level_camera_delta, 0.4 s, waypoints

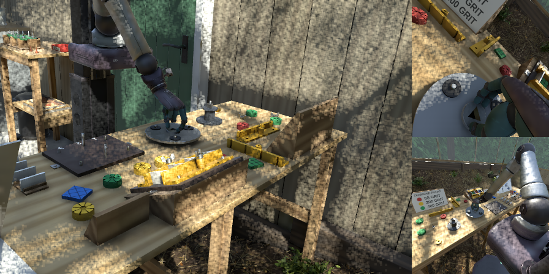R -85 454 1273, 0 100 0, 87 0 -49, 33, tips 14 23 124, 24 69 125, 5 72 125, -10 43 56, -22 42 51. Base. Camera 501, 2 36 93, 100 -7 0

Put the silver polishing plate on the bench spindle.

R507451510500505500485t506540484i497480494m500479491r500500500l500500500
